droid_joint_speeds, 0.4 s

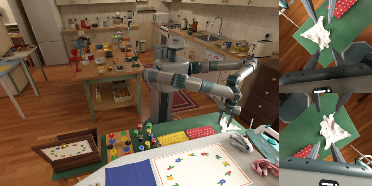R joints 109 -5 -112 68 -62 75 -66, 632 133 845, -1 3 -100, 74 67 1, 46. L joints 110 55 -105 126 93 -72 30, 531 228 849, 18 -17 -97, -65 -76 1, 55. Torso joints 525. Base. Camera 1226 -654 1633, -81 23 -54, 29 96 -3

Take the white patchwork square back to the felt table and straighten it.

[0.06, 0.05, -0.05, 0.17, 0.04, -0.13, 0.58, 0.71, -0.02, -0.01, 0.00, -0.14, 0.16, -0.06, -0.76, 0.67, 0.000, 0.000, 0.000, 0.000]
